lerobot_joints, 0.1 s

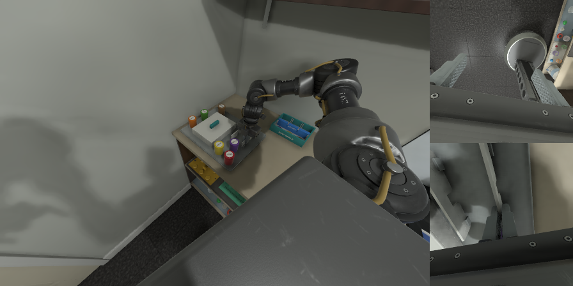R joints 92 63 -115 102 -67 -4 26, 445 -473 39, 0 0 -100, -98 -20 0, 5. L joints 164 -14 128 139 28 39 148, 305 391 368, 0 0 -100, 0 -100 0, 110. Torso joints 791. Base. Head -34 50. Camera 114 -44 632, 53 -36 -77, -56 -83 0
{"right_j1.pos": 91.9, "right_j2.pos": 63.5, "right_j3.pos": -115.4, "right_j4.pos": 101.9, "right_j5.pos": -66.8, "right_j6.pos": -4.1, "right_j7.pos": 25.8, "right_grip.pos": 5, "left_j1.pos": 163.7, "left_j2.pos": -13.8, "left_j3.pos": 127.9, "left_j4.pos": 138.7, "left_j5.pos": 27.5, "left_j6.pos": 38.5, "left_j7.pos": 147.7, "left_grip.pos": 100, "t1.pos": 790.7, "forward.pos": 0.0, "left.pos": 0.0, "turn_left.pos": 0.0, "pan.pos": -34.3, "tilt.pos": 49.9}

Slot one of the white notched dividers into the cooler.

{"right_j1.pos": 91.9, "right_j2.pos": 63.4, "right_j3.pos": -115.4, "right_j4.pos": 101.9, "right_j5.pos": -66.8, "right_j6.pos": -4.0, "right_j7.pos": 25.8, "right_grip.pos": 0, "left_j1.pos": 163.7, "left_j2.pos": -13.8, "left_j3.pos": 127.9, "left_j4.pos": 138.7, "left_j5.pos": 27.5, "left_j6.pos": 38.5, "left_j7.pos": 147.8, "left_grip.pos": 100, "t1.pos": 790.7, "forward.pos": 0.0, "left.pos": 0.0, "turn_left.pos": 0.0, "pan.pos": -34.2, "tilt.pos": 49.9}
